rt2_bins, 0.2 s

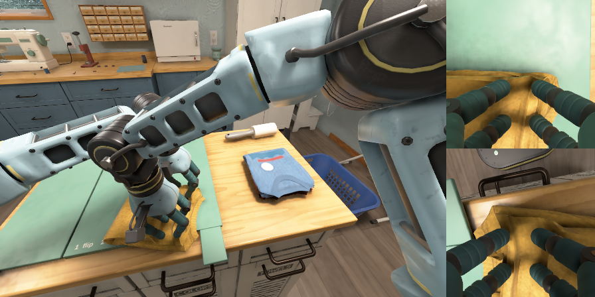R 371 22 886, -3 -11 -99, 28 95 -12, 18, tips 18 -17 131, 19 17 131, -19 16 131, -19 -17 131. L 468 -17 885, -4 -11 -99, -27 -96 11, 18, tips 18 17 131, 19 -17 131, -19 -17 131, -19 16 131. Base. Camera 137 -26 1254, 76 -24 -60, -30 -95 0

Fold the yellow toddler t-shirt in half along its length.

0 128 127 125 134 126 128 214 128 128 128 128 128 128 128 128 128 128 128 128 128 128 125 133 127 128 215 128 128 128 128 128 128 128 128 128 128 128 128 128 128 128
